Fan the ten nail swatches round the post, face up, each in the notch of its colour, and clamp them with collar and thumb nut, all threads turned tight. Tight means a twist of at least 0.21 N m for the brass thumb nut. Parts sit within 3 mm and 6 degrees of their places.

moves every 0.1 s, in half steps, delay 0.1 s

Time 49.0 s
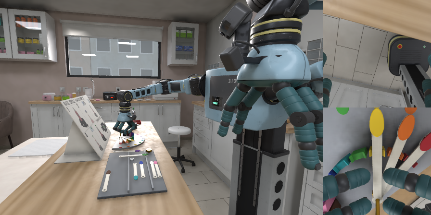C509 R454572490499600500434500425011t519486609i519514609m481514609r481486609e514506537 L543522316500600500458500591112t519566631i519434631m481434631r481566631e619474314

R545448412499456498500
R561474382499442498500
R569490367499436498500
R571508362500436500500e446510450
R573524361500436500500e440514437
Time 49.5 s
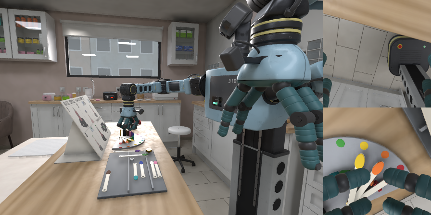C509 R465564468500600500465500406011t519486609i519514609m481514609r481486609e507506532 L543522316500600500458500591112t519566631i519434631m481434631r481566631e619474314

R572538364500436500500e437516428
R570546371499436498500e441528420
R562546386499442498500e448526422
R554540401497450499500
R543532423498462501500
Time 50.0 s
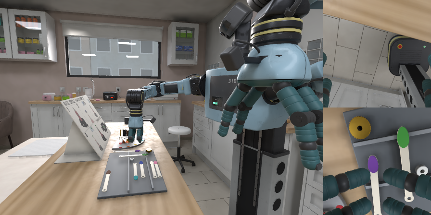C509 R478573443500600501506501400011t519486609i519514609m481514609r481486609e496511517 L543522316500600500458500591112t519566631i519434631m481434631r481566631e619474314

R532524443498472501500
R519514467
hold
hold
hold
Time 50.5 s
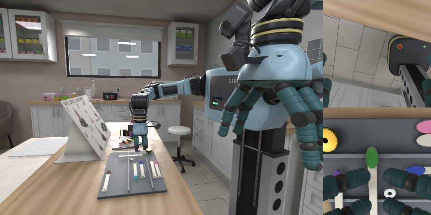C509 R482576436500600500518501402011t519486609i519514609m481514609r481486609e493513511 L543522316500600500458500591112t519566631i519434631m481434631r481566631e619474314

hold
R479510500
R456522501
R444530501
R446532501
R460530500
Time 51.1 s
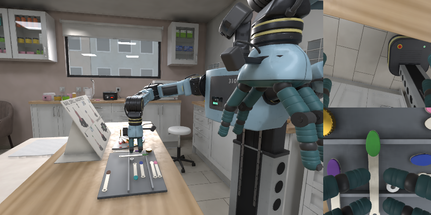C509 R475579435500600500519500402011t519486609i519514609m481514609r481486609e493514510 L543522316500600500458500591112t519566631i519434631m481434631r481566631e619474314

R477526501
R490518501
hold
hold
Rt500505500i500495500m500495500r500505500
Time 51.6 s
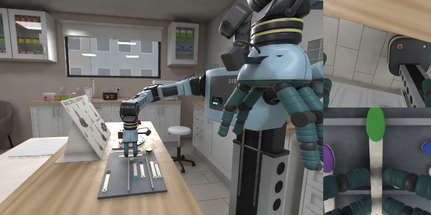C509 R471583435500600500518500402011t519486609i519514609m481514609r481486609e492516508 L543522316500600500458500591112t519566631i519434631m481434631r481566631e619474314

hold
Rt500505500i500495500r500505500
Rt500503500m500495500r500505500
Rt500501499i500498499m500499499r500502499
Rt500502498i500496497m500496497r500503497
Rr500504496
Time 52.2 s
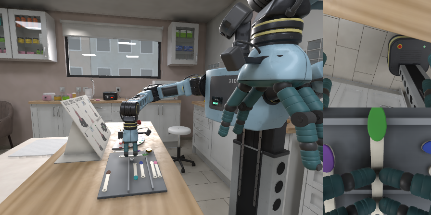C509 R471583435500600500518500402002t519491609i519509609m481509609r481491609e493516508 L543522316500600500458500591112t519566631i519434631m481434631r481566631e619474314

Rt500503498r500504497
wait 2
R501480502
R502460506
R500442521500506500500
R501432542500514500500
R500426578500524500500
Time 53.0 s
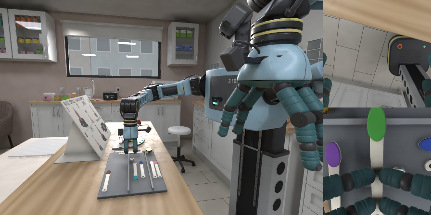C509 R471579436500600500518500402002t519491609i519509609m481509609r481491609e493514509 L543522316500600500458500591112t519566631i519434631m481434631r481566631e619474314

R499428609499534498500
R498440637499540498500
R499458654499546498500
R499476660502548499500
R499490660502550499500
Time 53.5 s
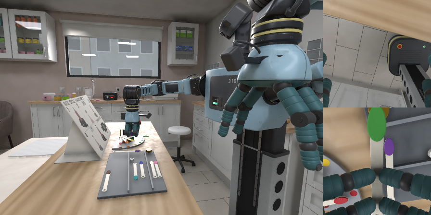C509 R470566457500600499496499400002t519491609i519509609m481509609r481491609e503508527 L543522316500600500458500591112t519566631i519434631m481434631r481566631e619475314

R498498645502546499500
R496504625502540499500
R490508593502530499500
R483510564502522499500
R484512536502514499500
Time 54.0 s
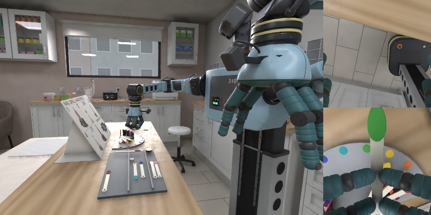C509 R469565484500600499467499406002t519491609i519509609m481509609r481491609e520503541 L543522316500600500458500591112t519566631i519434631m481434631r481566631e619474314

R491512518
R498510507
hold
hold
hold
